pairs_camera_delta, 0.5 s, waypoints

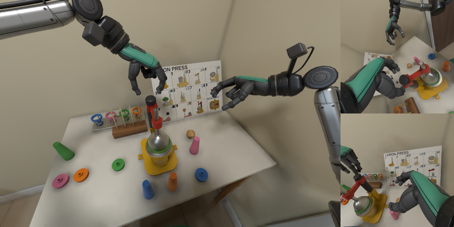R 170 -47 421, -74 57 35, -18 -67 72, 61, tips 15 9 125, 23 85 125, 6 85 125, -10 40 66, -21 39 59. L -69 -75 394, -2 74 67, -96 17 -21, 50, tips 15 -14 124, 24 -79 125, 6 -79 125, -10 -40 66, -21 -39 59. Base. Camera 523, 1 -73 -68

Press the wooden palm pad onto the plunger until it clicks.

R: position x=-30 y=+53 z=+101 rotation rx=+5.3 ry=+10.2 rz=-17.8 grip=+1 thumb thumb_x=+0 thumb_y=+0 thumb_z=+0 index index_x=+0 index_y=+0 index_z=+0 middle middle_x=+0 middle_y=+0 middle_z=+0 ring ring_x=+0 ring_y=+0 ring_z=+0 little little_x=+1 little_y=+0 little_z=-1 | L: position x=-34 y=-16 z=-40 rotation rx=-6.4 ry=-3.0 rz=-13.7 grip=-1 thumb thumb_x=+0 thumb_y=-1 thumb_z=+0 index index_x=+0 index_y=+0 index_z=+0 middle middle_x=+0 middle_y=+0 middle_z=+0 ring ring_x=+0 ring_y=+0 ring_z=-1 little little_x=+0 little_y=-1 little_z=+0 | base forward=+0 left=+0 turn_left=+0.0
